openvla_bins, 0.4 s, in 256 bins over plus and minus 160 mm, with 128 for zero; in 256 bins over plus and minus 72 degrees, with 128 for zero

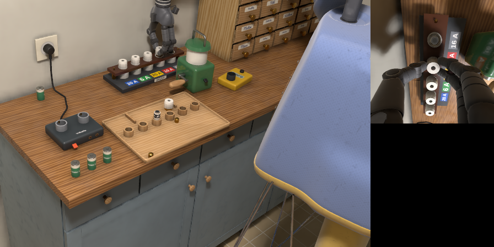R -103 -303 1926, -10 82 57, 66 48 -58, 22, tips 0 -23 176, 15 21 178, -15 22 178. Camera 1817, 9 -82 -57

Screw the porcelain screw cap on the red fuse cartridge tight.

129 128 129 121 189 170 13 128 128 128 128 128 128 128 128 128
